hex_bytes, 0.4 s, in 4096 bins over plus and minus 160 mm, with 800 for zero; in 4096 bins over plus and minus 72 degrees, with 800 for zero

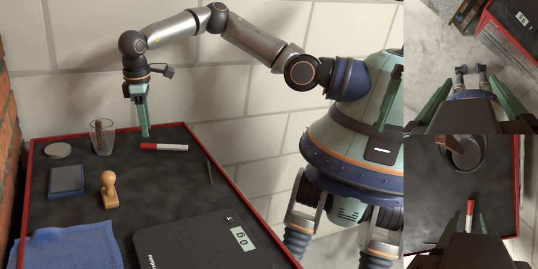R -125 407 780, 13 99 2, -4 -1 100, 40. L 384 232 500, 0 100 0, -93 0 38, 80. Camera 473, 3 47 88, 100 -7 0

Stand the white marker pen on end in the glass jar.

8397EE97C800800800804800800800800800800000
